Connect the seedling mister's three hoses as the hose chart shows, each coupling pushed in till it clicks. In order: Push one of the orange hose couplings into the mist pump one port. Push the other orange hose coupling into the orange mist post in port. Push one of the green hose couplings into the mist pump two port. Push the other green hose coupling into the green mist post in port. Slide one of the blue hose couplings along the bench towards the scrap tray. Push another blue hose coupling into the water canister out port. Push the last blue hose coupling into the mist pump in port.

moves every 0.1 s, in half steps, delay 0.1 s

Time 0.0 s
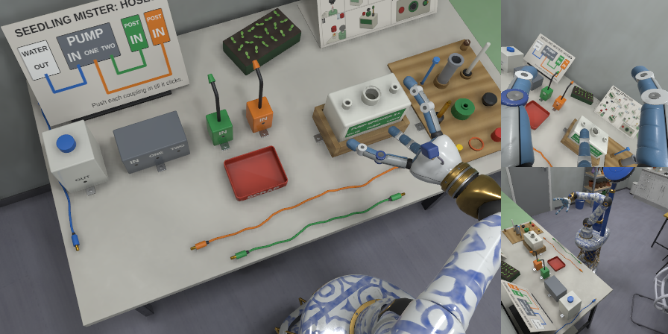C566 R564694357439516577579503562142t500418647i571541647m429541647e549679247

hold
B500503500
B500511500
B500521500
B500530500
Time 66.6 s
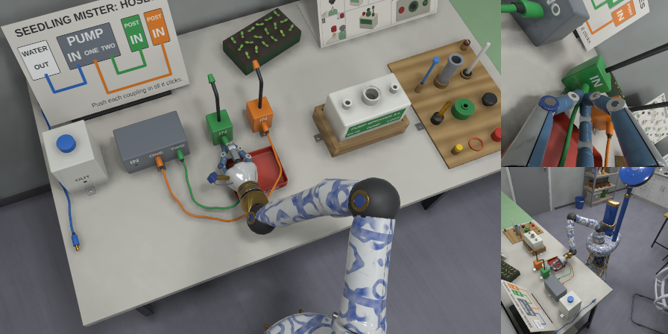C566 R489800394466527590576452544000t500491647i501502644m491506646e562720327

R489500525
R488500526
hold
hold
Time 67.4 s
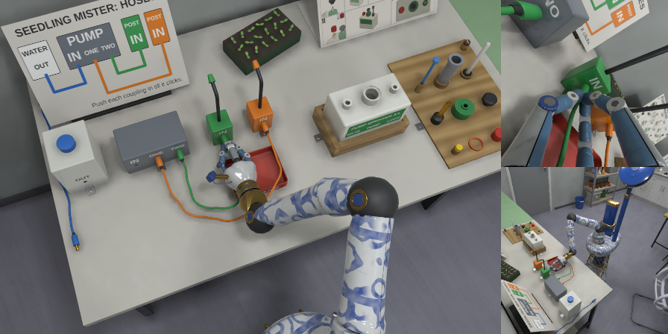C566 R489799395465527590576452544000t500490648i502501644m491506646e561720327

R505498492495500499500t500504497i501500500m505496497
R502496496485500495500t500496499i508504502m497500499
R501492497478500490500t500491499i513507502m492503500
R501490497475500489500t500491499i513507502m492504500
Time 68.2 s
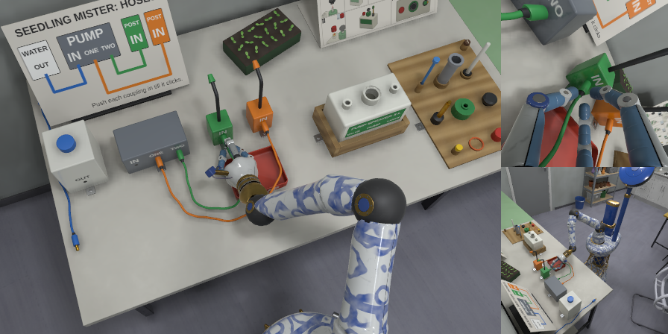C566 R490797392467543584573455552022t500481646i516509646m484509646e561709322

R481464476497500499500
R465462465
R445466451496500498500
R431470444493500497500e451472481
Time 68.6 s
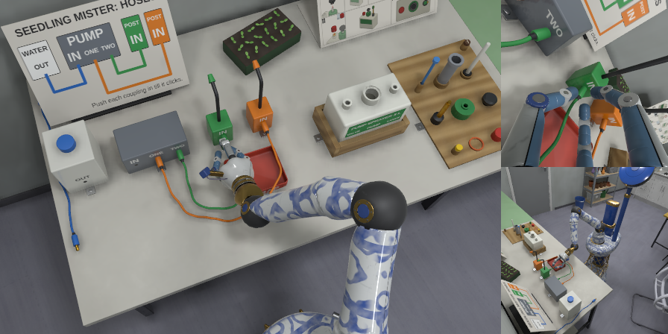C566 R485790387467545583573456552023t500481646i517509646m483510646e558702317

R422480440
R418486437495500499500
R414490435493500497500
R414490435493500497500
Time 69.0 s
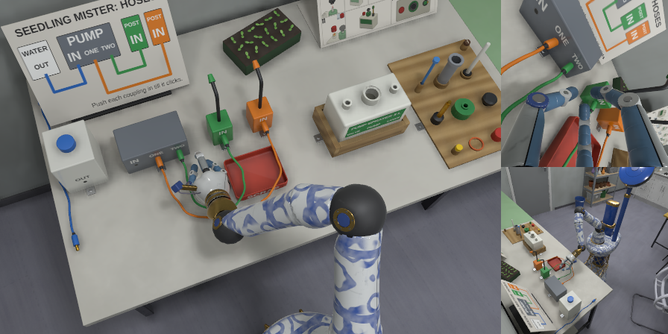C566 R469786375468548581572456554023t500481646i517509646m483510646e546697314

R417494436495500499500e438506493
R414496435495500499500e439512495
R414498435493500497500e435514493
R414498435493500497500e433516489
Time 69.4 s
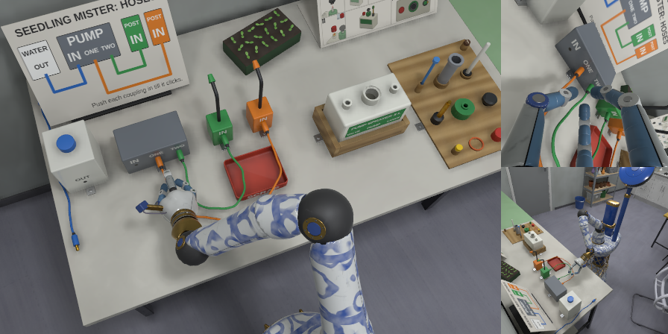C566 R451784361469552579571458556023t500480646i517509646m483510646e532698312

R414500435495500499500e433520489
R414500435495498499500e432524487
R417502436495498499500e432526485
R417506436495500499500e430530481
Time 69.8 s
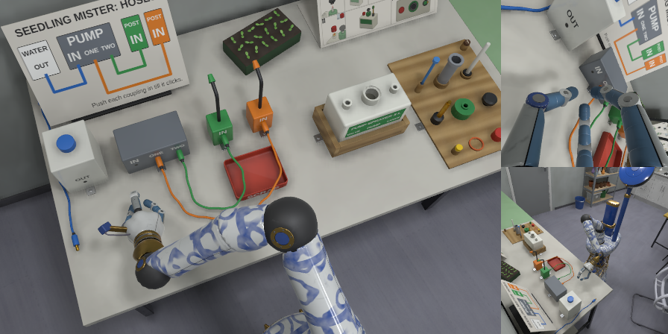C566 R433784346470556577570459558023t500480646i517509646m483510646e517702309

R417510436495500499500e429536480
R415512437495498499500e429540475
R418518437495498499500e429544471
R420526441495498499500e429550468
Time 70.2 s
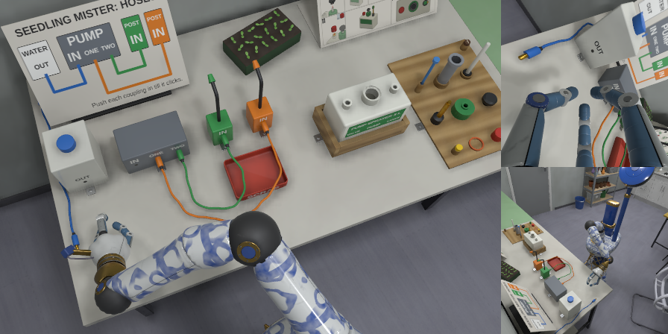C566 R415787333471560574570460560023t500480646i517509646m483510646e502709304

R426536451495498499500e435554469
R436544464e444556473
R454546481497498499500
R469546495
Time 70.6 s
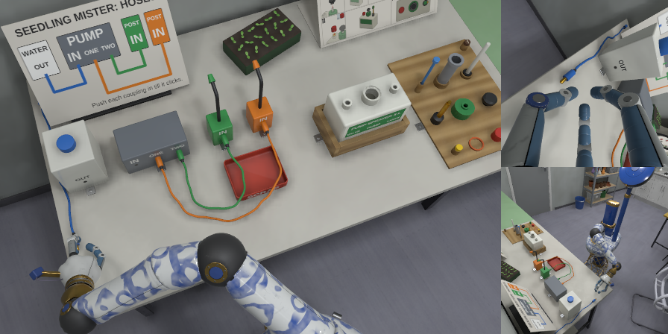C566 R399794322472563572569461561023t500480646i517509646m483510646e488721298

R484536505498500501500
R492522507
R498508504
hold
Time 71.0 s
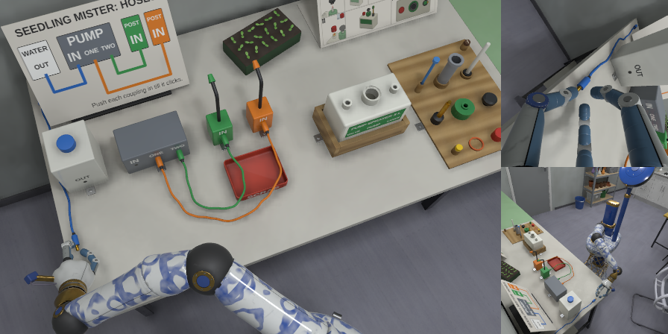C566 R394802322472565571569462562023t500480646i517509646m483510646e484728296

hold
hold
hold
R495500510
R490500522
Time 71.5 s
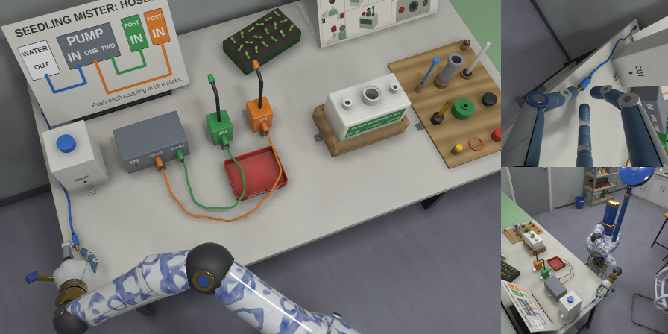C566 R394802322472564571569462562023t500480646i517509646m483510646e484728296

R487502533
R484504540
R483506541
R484508540
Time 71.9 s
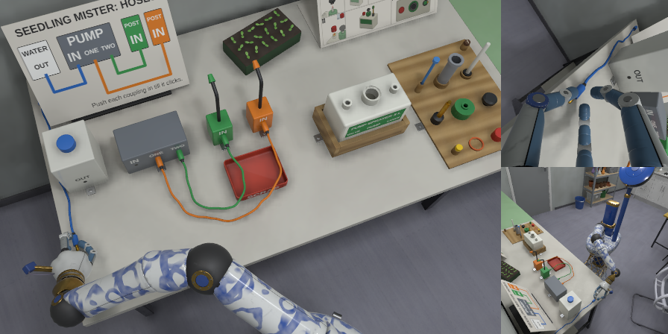C566 R392803328472565571569462562023t500480646i517509646m483510646e483731297

R486510532
R491512524
R495516515
R496516509
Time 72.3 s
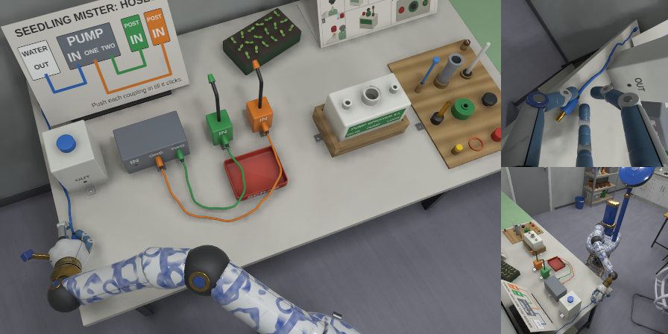C566 R389805335472565571569462562023t500480646i517509646m483510646e482735297

R498514504
R498510501
R500504500
hold
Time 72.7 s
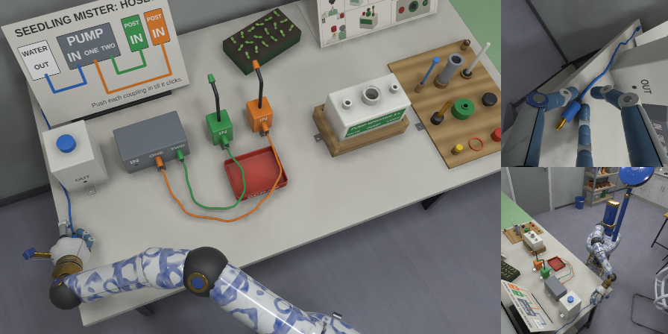C566 R388808337472565571569462562023t500481646i517509646m483510646e481737297

hold
R500500500501500502500t500504500i496498500m504498500
R502502499
Rt500504500m504498500
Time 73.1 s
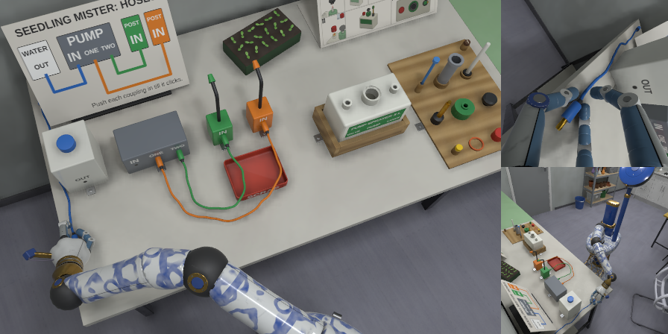C566 R388809336471564571569462562019t500483646i515508646m485509647e481737297

R500502500t500500501i499500500m501499500
R500502500t500503499i495498498m505497498
Rt500506497i491495495m509495495
R502500496t500508496i489494494m511494494
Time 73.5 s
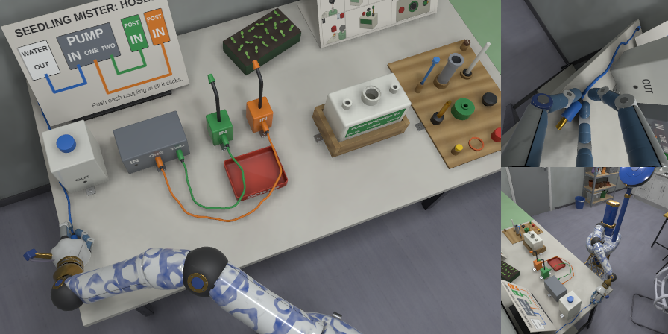C566 R388809336471564571569462562011t500486646i511507646m489507646e481737297

R505498490t500504498i496497498m505497497
R510496478t500501500i502501502m501498500
R514498466500498500500
R522498454500496500500m502497499
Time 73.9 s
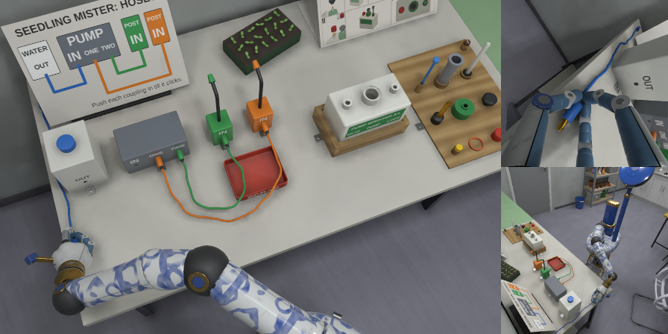C566 R390809333471564571569462562005t500488645i506503643m491507645e482736297

R525498445500496500500t500502499i500500501
R529500436499494498500t500504499i498499499m504496498e509478504
R533500431499492498500t500505498i497498498m505496497
R537500429500490500500t500505498i496498498m506495497
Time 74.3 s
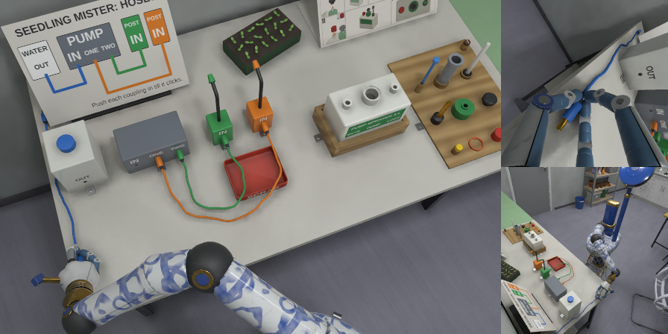C566 R395809321468564570566462565005t500488646i507504644m491506645e484730297

R538498428500490500500t500506498i496498498m507494496
R543500432499486498500t500506497
R549500438499484498500t500506498
R557500447499482498500t500504498i499500500m506495497e523470512
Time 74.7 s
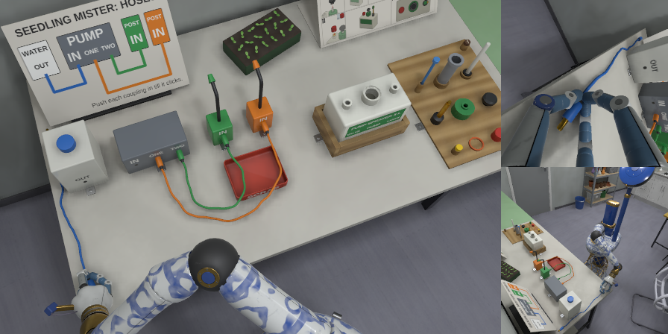C566 R404808306461564566559462571002t500489646i504502643m491507645e486723297

R564498459501480497500t500503499i500500501m504496498e532468518
R573500477500476500500t500502499i501501501m503496498
R576500491500472500500i502501501m502497499
R581500507499468498500t500501499i502502501
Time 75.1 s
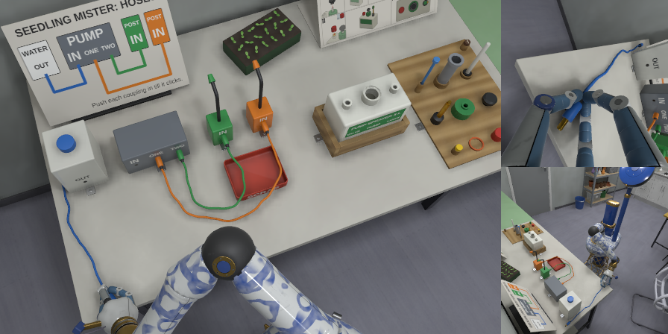C566 R418808298450563559547462580003t500488646i505503644m491507646e493716301

R580500517499466498500t500501500i503502502m501498500e581460542
R581500526499466498500e590468544
R579500530499468498500t500501500m500498500e596472543
R578500532500468500500
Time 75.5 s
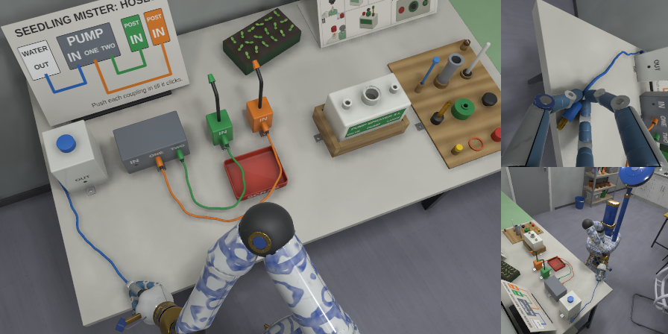C566 R435808301438564545526462589006t500488647i508505646m491507647e510708309

R577500535500466500500m501498499
R574500537500466500500
R575502539499468498500
R576500541499470498500
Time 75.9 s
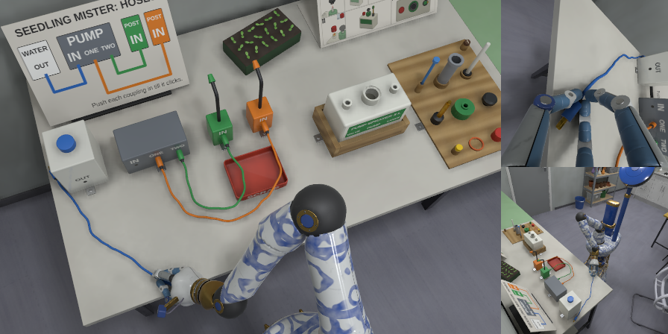C566 R450808308429564529504462592007t500487647i508505646m490506647e532703316

R574500542500472500500
R574500542500476500500e633518504
R572500543500480500500
R572500543498484501500
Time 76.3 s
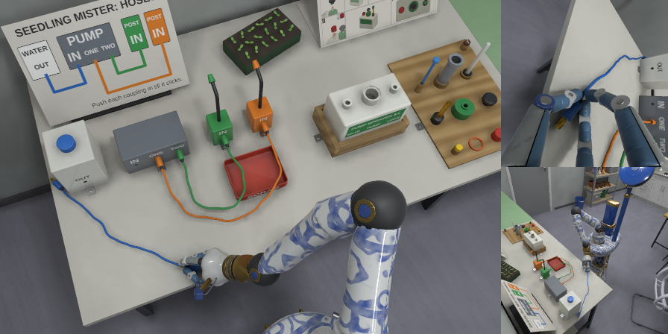C566 R466808316425564516486462591007t500487647i508505646m490506647e559703318

R570500542498484501500
R572500543500486500500
R571500541500488500500
R572500538500490500500
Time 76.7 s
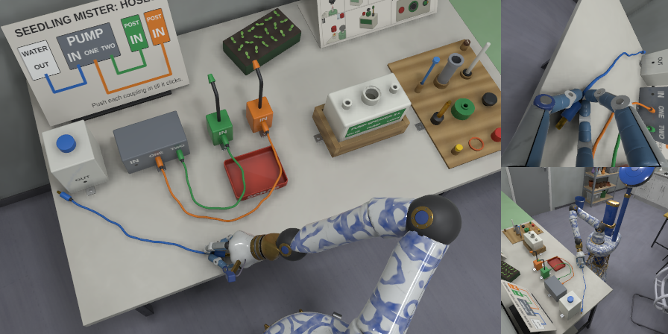C566 R481808325423564507477462589007t500487647i508505646m490506647e585711315

R573500536500494500500
R567500530500496500500
R561500524500496500500
R551500516498496501500
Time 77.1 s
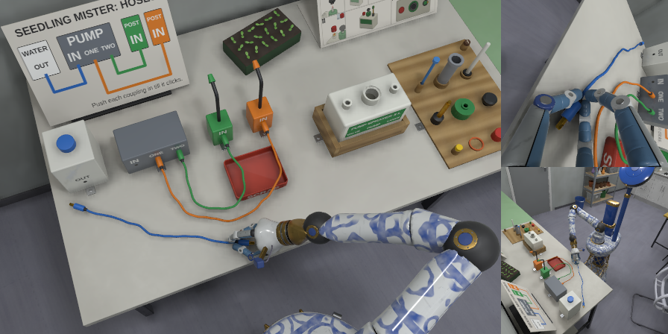C566 R496808332423564504473461588007t500487647i508505646m490506647e606721306

R540500509
R526500505500498500500
R515500502i501501501m501499500
R507498500t500499500i503502501m499500500
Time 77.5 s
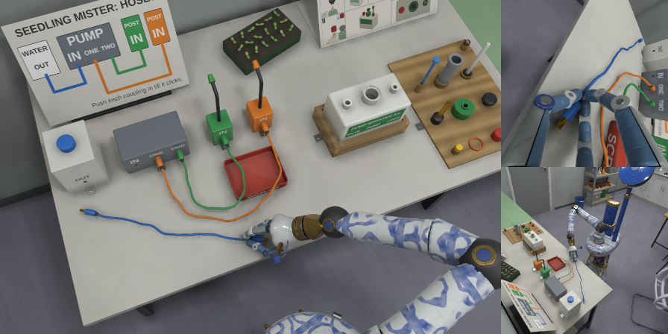C566 R504808333423563502471461588007t500487647i508505646m490506647e614727299

R502496499t500496500i506503501m496502500
R500494500t500494500i507504500m494503500
R498490501i506503500
R500478500t500497500
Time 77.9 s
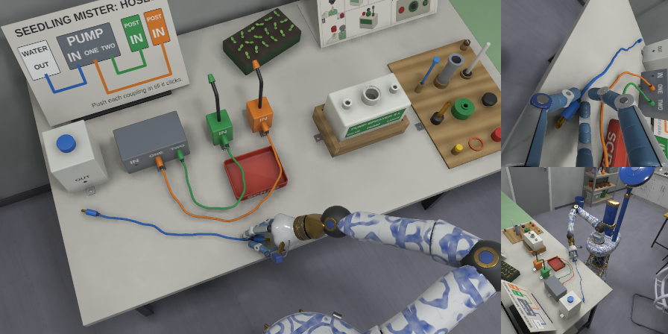C566 R505807333423564502471462588017t500483647i514508647m486508647e615727298

R500466500
R499452498
R499444498
R499462498
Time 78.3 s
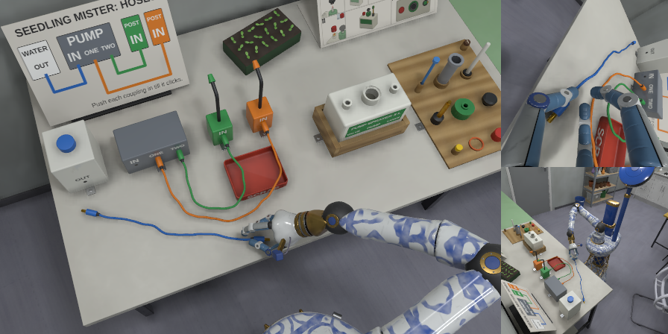C566 R505799333423564503471462588022t500481647i517509647m484510647e615722295

R500486500
hold
hold
R501488502
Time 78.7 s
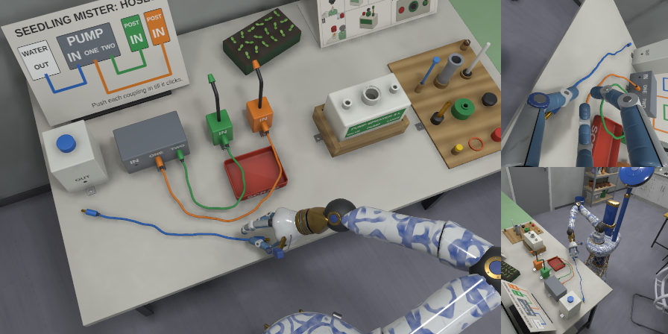C566 R505795333423564503471462588022t500481647i517509647m484510647e615720293

R501474502
R486462504500502500500
R465456507500504500500
R436462510500504500500
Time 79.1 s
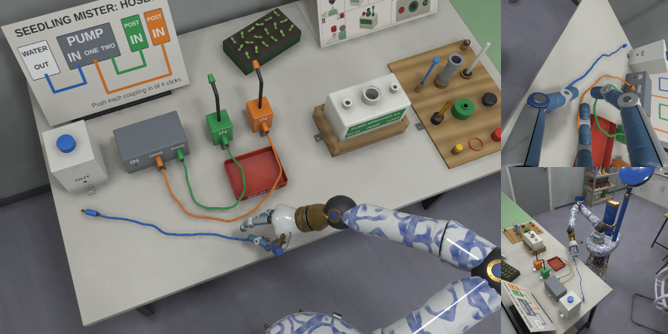C566 R503789334423564503472462588022t500481647i517509647m484510647e614717292

R414474512499506503500
R399488514
R394494515501506502500
R393498516501506502500
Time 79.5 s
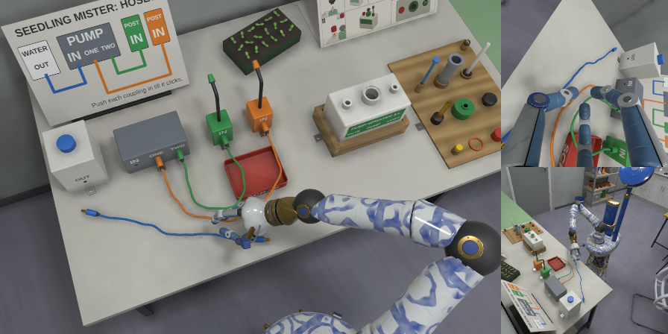C566 R484785337423563505475462589022t500481647i517509647m484510647e601709302

R393498516502506503500
R391498517502506503500
R390500515501506502500
R393502516503506501500
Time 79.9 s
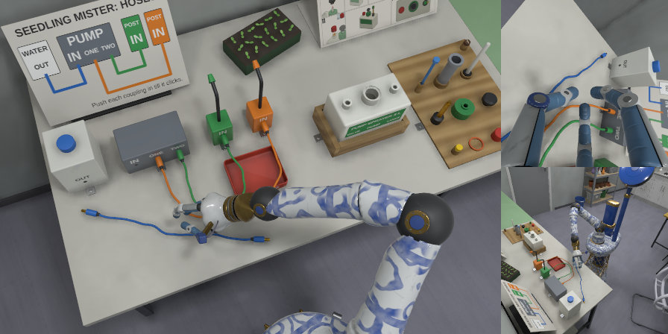C566 R461784340422562508479462590022t500481647i517509647m484510647e578703313

R393504516501506502500
R393506516501508502500
R393512516
R394520515503506501500
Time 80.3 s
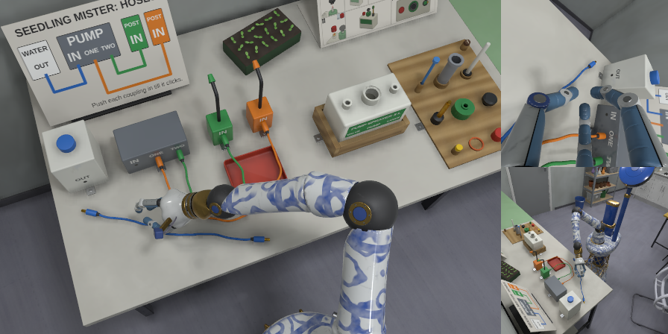C566 R437786343422562511482462591022t500481647i517509647m484510647e555702318

R400530516503508501500
R409538515501508502500
R421546512501506502500
R439550511
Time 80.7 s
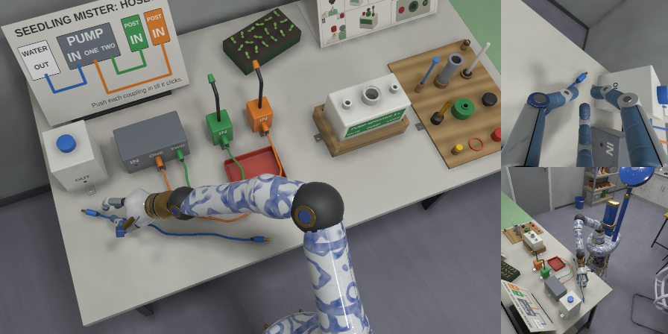C566 R417792346422561514486461591022t500481647i517509647m484510647e532707319

R456550508503504501500
R476538507
R490524503
R498512501
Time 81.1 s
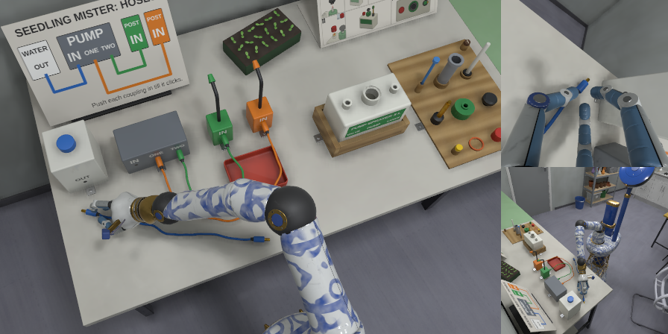C566 R408801348422561516488461591022t500481647i517509647m484510647e521715320

hold
R501500502
R500500500
hold
R497504502
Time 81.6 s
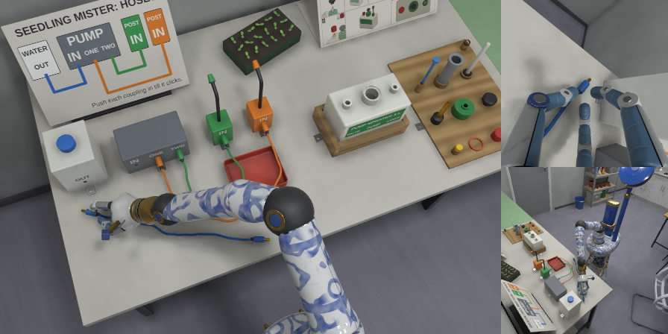C566 R408802348422561516488460591022t500481647i517509647m484510647e520716320

R490508503500502500500
R487514506500504500500
R486518504
R490520503500502500500
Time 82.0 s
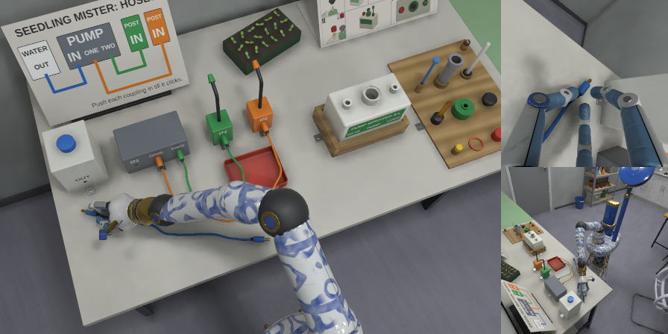C566 R406805349422561517490460591022t500481647i517509647m484510647e518718320

R494518501500502500500
R496514500
R498510501
hold
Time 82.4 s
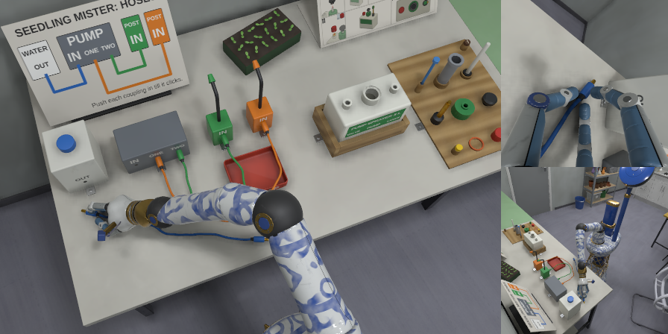C566 R404808349423561518490461591022t500481647i517509647m484510647e515721320

hold
Rt500502501i497499500m503498500
R500502500502502499500t500504501i495498500m505497500
R500504500t500504500
R500504500t500505500i495497500m505497500
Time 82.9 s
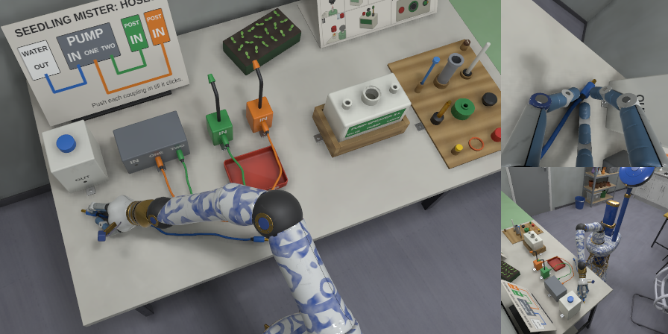C566 R404809349423561519491460591017t500484647i515509647m486508647e515721320

R501504502t500505500i495497500m505497500
R500504500i495497500m505497500
R500504500t500499500i495497500m501499499
Rt500503498i495497497m506495496
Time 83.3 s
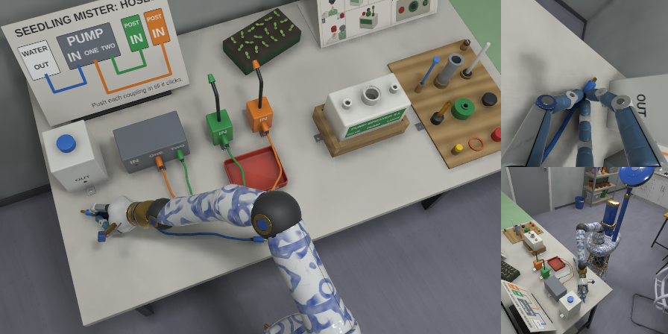C566 R405809349423561519491460591007t500489647i510506647m490507648e515721320

R498504501t500507497i491495495m510493494
hold
R500498500i491495495
R500492500500500500500
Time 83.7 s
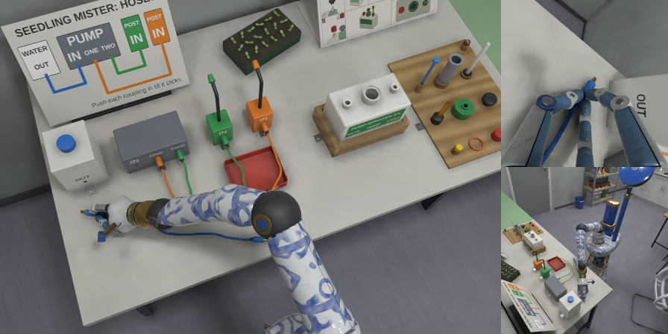C566 R404809349423560519491460591006t500490647i510506647m491507647e515721320

R500482500500504500500
R499474498501508502500
R498472497500516504500
R498474497500524504500t500505498i498499499m507494496
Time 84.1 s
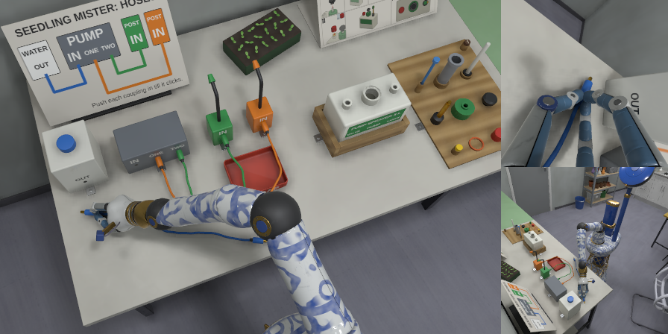C566 R404806349423560522494459591001t500490647i504502644m492507647e514717318

R499478494502530503500m508493495e448450433
R500478496503534505500t500506497i497499499m509493495e440454424
R500478496503536505500e441462421
R500480496503536505500
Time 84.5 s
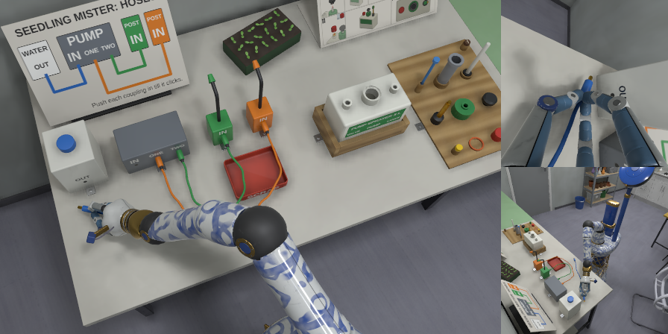C566 R404801349427557537514459590001t500490647i504502644m491507647e505708306

R498480492505536504500
R497482490505538504500
R497486488507538503500
R496490486507538503500
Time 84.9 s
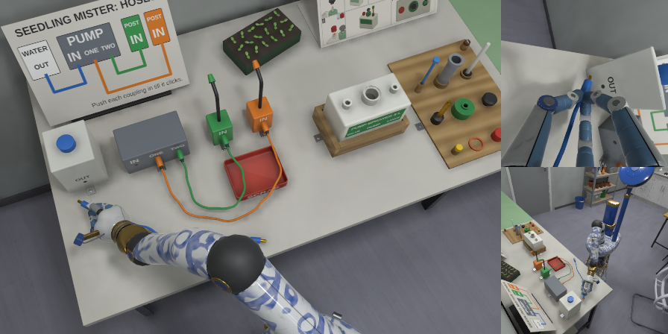C566 R404797348436553556538458583000t500490647i504502644m492507647e495704291

R494496490507536503500
R491504493507536503500
R489510502507536503500
R491514508505534501500
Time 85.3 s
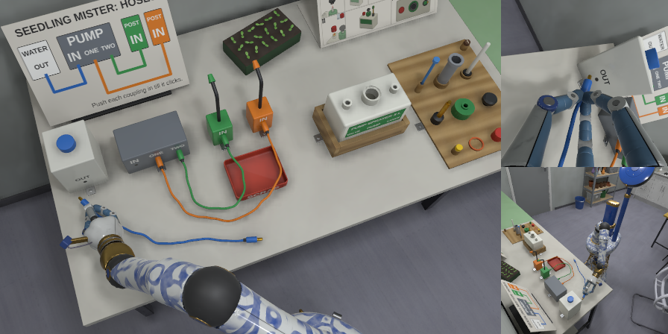C566 R403796347452549573559456568000t500490647i504502644m492507647e486706279

R491516512504526502500
R490516515504520502500
R493514516503512501500i498499499m508494496
R496510512
